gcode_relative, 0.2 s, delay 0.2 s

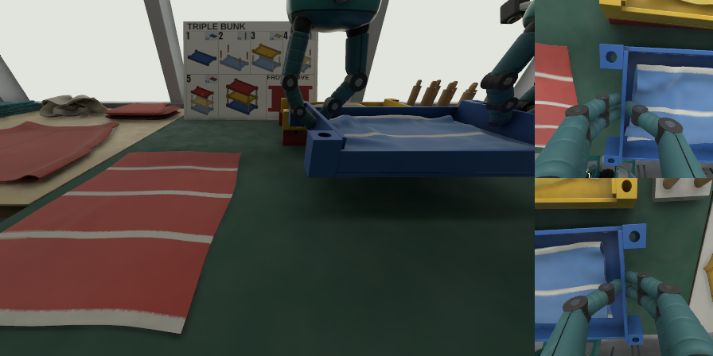R 431 -318 93, 0 0 -100, 0 -100 0, 0, tips 0 -9 144, 12 7 146, -12 7 147. L 429 -63 92, 0 0 -100, 0 -100 0, 0, tips 0 7 145, 12 -9 146, -12 -9 146. Base. Head 0 32. Camera 187 1 145, 85 0 -53, 0 -100 0

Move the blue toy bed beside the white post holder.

T1 G91 G1 X0.0 Y0.0 Z0.0 A0.0 B0.0 C0.0 S0.2
M100 (base) 0.0 -31.6 0.0
